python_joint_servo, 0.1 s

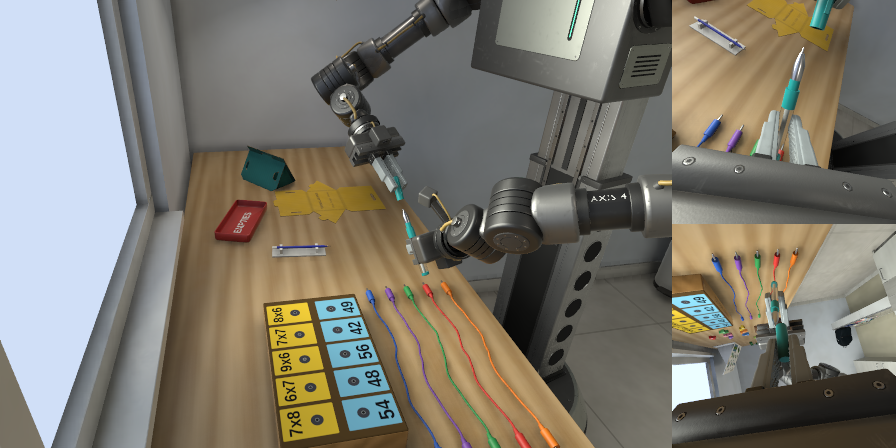R joints 43 29 -58 105 -56 -1 50, 436 5 949, -7 85 -53, -100 -5 5, 13. L joints 49 40 -80 94 -42 13 -137, 436 94 853, -10 -80 -59, -99 3 13, 13. Torso joints 818. Base. Camera 935 707 1323, -41 -78 -48, -89 45 3
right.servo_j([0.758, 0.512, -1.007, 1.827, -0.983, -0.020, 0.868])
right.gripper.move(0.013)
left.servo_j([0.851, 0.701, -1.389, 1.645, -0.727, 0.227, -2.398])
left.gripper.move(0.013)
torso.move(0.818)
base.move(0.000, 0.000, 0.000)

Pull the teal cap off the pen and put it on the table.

right.servo_j([0.747, 0.532, -1.036, 1.934, -1.021, -0.189, 0.997])
right.gripper.move(0.000)
left.gripper.move(0.000)
